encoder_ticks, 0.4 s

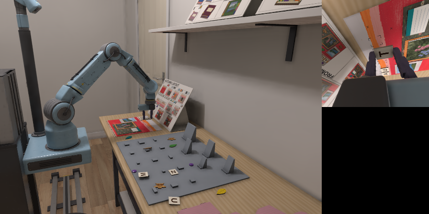R joints -23 43 -10 96 -2 49 88, 583 149 71, -1 0 -100, -100 6 1, 37. Torso joints 500. Base. Camera 114 -1167 541, 37 89 -28, 93 -38 0
1787,2540,1929,3144,2024,2602,3050,37,500,0,0,2048

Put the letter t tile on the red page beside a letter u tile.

1701,2606,1944,3027,1994,2662,3111,27,499,0,0,2048
